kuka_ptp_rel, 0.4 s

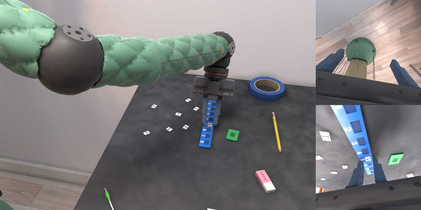R joints 55 45 -70 62 59 -100 -24, 811 -570 784, -37 -32 -87, 65 -76 0, 22. L joints 140 -7 -143 136 109 -19 103, 443 -34 1064, 0 0 -100, 0 -100 0, 110. Torso joints 805. Camera 254 -1096 1390, 47 66 -59, 81 -59 -2

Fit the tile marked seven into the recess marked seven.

R: PTP_REL {A1 0.99, A2 3.40, A3 -4.62, A4 10.72, A5 -4.23, A6 2.83, A7 -8.64}
L: PTP_REL {A1 0.07, A2 0.13, A3 0.07, A4 0.07, A5 0.07, A6 -0.10, A7 -0.07}
SET_torso({t1 -0.9})
